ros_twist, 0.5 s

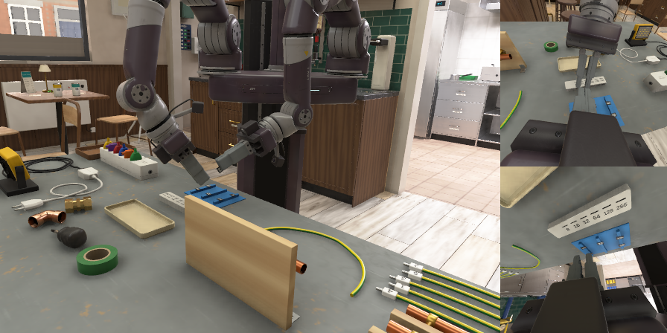R 385 -226 70, -14 56 -82, -93 -37 -9, 10. L 361 -176 98, 37 -81 -46, -92 -38 -8, 0. Camera 1161 -174 336, -95 7 -30, 7 100 3

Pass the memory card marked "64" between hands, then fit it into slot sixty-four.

right_twist: {linear: {x: -0.019, y: 0.035, z: 0.024}, angular: {x: 0.00, y: -0.01, z: 0.00}}
right_gripper: {position: 0.010}
left_twist: {linear: {x: 0.000, y: 0.000, z: 0.000}, angular: {x: 0.00, y: 0.00, z: 0.00}}
left_gripper: {position: 0.000}
